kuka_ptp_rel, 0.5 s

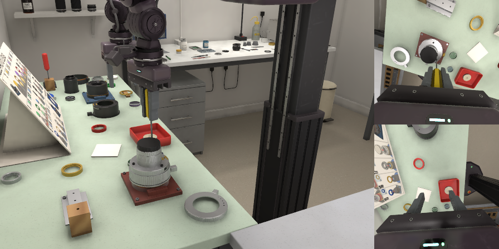R joints 88 49 -115 114 -66 -12 64, 386 -199 181, 0 0 -100, -100 1 0, 62. L joints 82 26 -107 105 -72 -13 3, 390 68 177, 0 0 -100, 26 -97 0, 20. Torso joints 917. Base. Camera 611 774 471, -38 -84 -40, -91 41 1

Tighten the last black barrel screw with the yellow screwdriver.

R: PTP_REL {A1 -0.10, A2 -0.06, A3 -0.04, A4 -0.11, A5 0.10, A6 -0.06, A7 -0.06}
L: PTP_REL {A1 -0.40, A2 0.59, A3 0.01, A4 0.31, A5 0.20, A6 -0.26, A7 63.61}
L: GRIP(0.1)
SET_torso({t1 0.8})
